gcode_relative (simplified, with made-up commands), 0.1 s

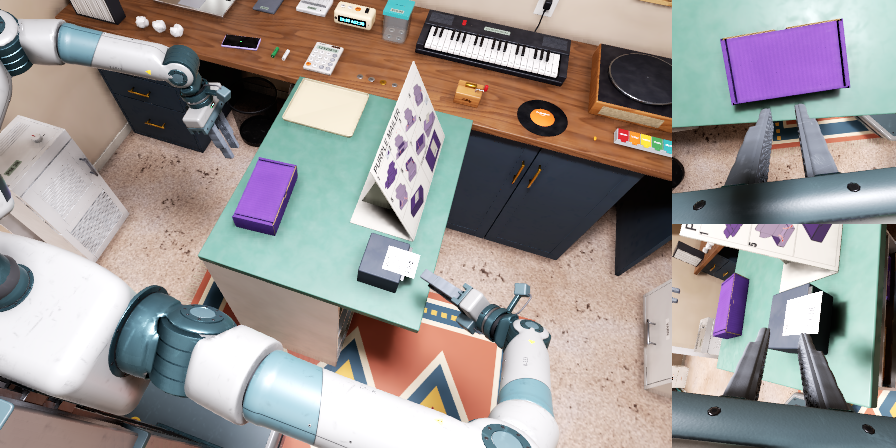R 429 -577 168, 50 70 -51, 0 -59 -81, 32. L 609 10 206, 1 -24 -97, -100 -6 0, 26. Base. Camera -16 -484 1101, 48 15 -86, 32 -95 1

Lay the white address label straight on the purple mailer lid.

T1 G91 G1 X9.5 Y-2.5 Z-15.8 A2.2 B0.0 C-0.2 S32.3
T2 G91 G1 X0.5 Y-0.4 Z-0.3
